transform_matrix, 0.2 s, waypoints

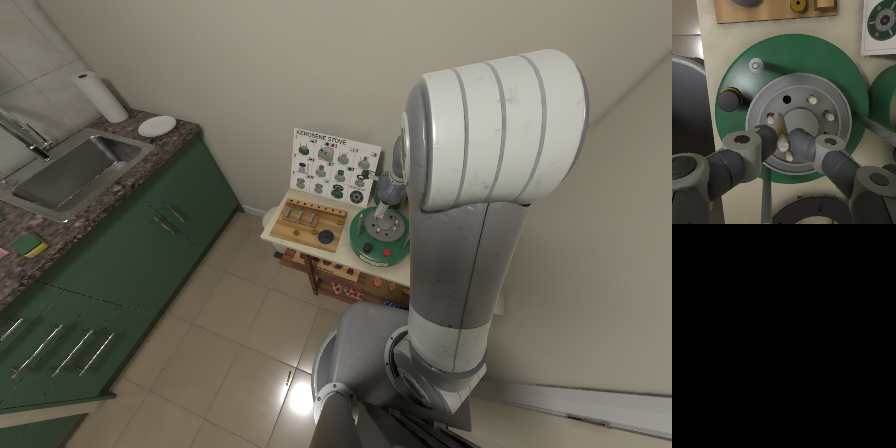R 509 128 1072, 10 13 -99, 98 -18 7, 6, tips 0 -17 175, 30 95 176, 0 12 177, -30 96 176. Base. Camera 8 173 1709, 53 12 -84, 23 -97 0
matrix: 0.171 0.981 0.095 0.509 0.974 -0.183 0.135 0.128 0.149 0.070 -0.986 1.072; gripper: 0.006; thumb: 0.000 -0.017 0.175; index: 0.030 0.095 0.176; middle: 0.000 0.012 0.177; ring: -0.030 0.096 0.176
base: 0.000 0.000 0.000

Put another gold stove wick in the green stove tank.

matrix: 0.181 0.979 0.090 0.498 0.974 -0.191 0.123 0.088 0.138 0.066 -0.988 1.047; gripper: 0.000; thumb: 0.000 -0.008 0.172; middle: 0.000 -0.001 0.172; ring: -0.030 0.095 0.176
